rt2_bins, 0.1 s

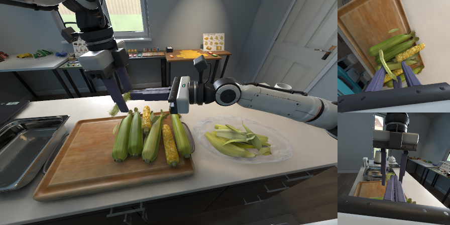R 480 20 255, 37 92 -15, 93 -37 0, 0. L 489 51 225, 2 -11 -99, 93 -36 6, 50. Base. Head -12 41. Camera 153 -17 455, 74 -16 -66, -21 -98 0

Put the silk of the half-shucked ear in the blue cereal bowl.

0 124 115 131 128 128 128 255 128 128 128 128 128 128 154 128 128 128 128 128
